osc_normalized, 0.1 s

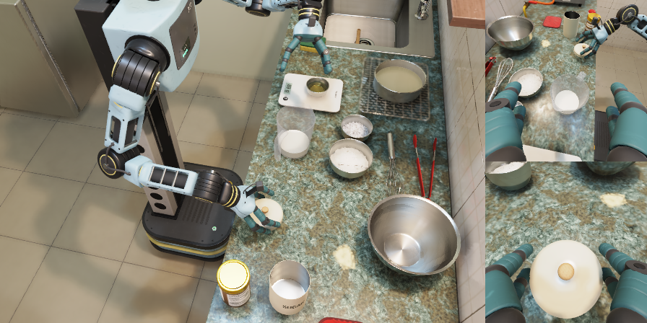R 429 -352 68, 66 24 -71, 34 -94 0, 85, tips 19 -51 131, 19 50 131, -19 56 130, -19 -56 130. L 463 22 279, 9 -77 -63, -98 -17 6, 112, tips 19 66 131, 19 -66 131, -19 -66 131, -19 66 131. Camera 535 -928 1093, -17 57 -80, 97 23 -4

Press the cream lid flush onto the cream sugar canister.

[0.021, -0.095, 0.069, 0.003, -0.001, -0.113, -0.53, 0.000, 0.000, 0.000, 0.000, 0.000, 0.000, 0.000, -0.006, -0.005, 0.000, 0.007, -0.005, 0.000, 0.000, 0.000, 0.000, 0.000, 0.000, -1.00, 0.000, 0.000, 0.000, 0.000, 0.000, 0.000, 0.000, 0.000, 0.000, 0.000, 0.000, 0.000]
